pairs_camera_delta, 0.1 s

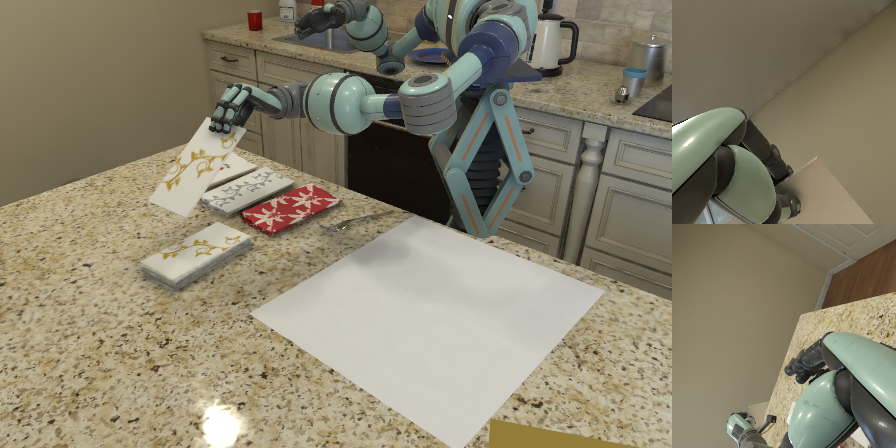R -41 -525 1491, 3 43 -90, -96 28 10, 96, tips 15 -12 123, 21 106 124, 4 106 125, -13 107 122. L -222 -182 1099, -52 76 -38, 30 58 76, 0, tips 15 -36 124, 22 -50 125, 4 -51 123, -13 -50 122. Camera 638, -1 -87 -49

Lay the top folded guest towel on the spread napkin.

R: position x=+1 y=+0 z=-1 rotation rx=+0.0 ry=+0.0 rz=+0.1 | L: position x=+46 y=+17 z=-17 rotation rx=+0.0 ry=+0.5 rz=+0.2 thumb thumb_x=+1 thumb_y=-12 thumb_z=-4 index index_x=-1 index_y=+9 index_z=-3 middle middle_x=+0 middle_y=+1 middle_z=-1 ring ring_x=+0 ring_y=+2 ring_z=-1
